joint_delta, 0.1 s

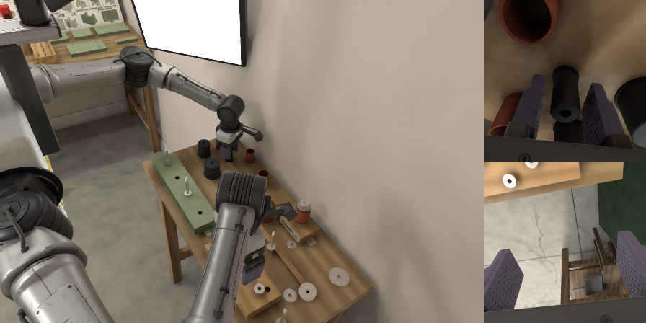R joints 102 84 -90 130 99 -99 47, 350 -390 249, 0 0 -100, 0 -100 0, 94. L joints 83 17 -102 69 89 -75 -8, 619 89 41, 0 0 -100, -87 -49 0, 39. Torso joints 274. Base. Camera 131 -699 842, 42 61 -67, 85 -53 6

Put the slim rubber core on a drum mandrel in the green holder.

L500500500500500500500479 B500500500
